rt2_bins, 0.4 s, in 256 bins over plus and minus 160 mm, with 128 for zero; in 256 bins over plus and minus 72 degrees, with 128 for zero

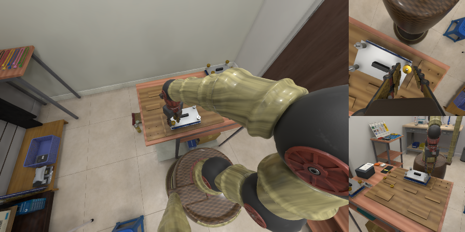R 346 117 103, 0 0 -100, -52 85 0, 37. Camera 36 179 755, 46 -10 -88, -21 -98 0

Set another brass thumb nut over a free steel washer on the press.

0 131 125 140 128 128 128 170
